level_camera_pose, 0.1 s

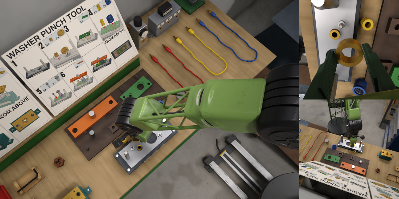R -53 1030 262, -1 100 0, -87 -1 49, 45. Camera 1118, 0 93 37, 100 0 0
R487757316499600500413499549045

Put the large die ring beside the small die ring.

R497761318500600500415500553035
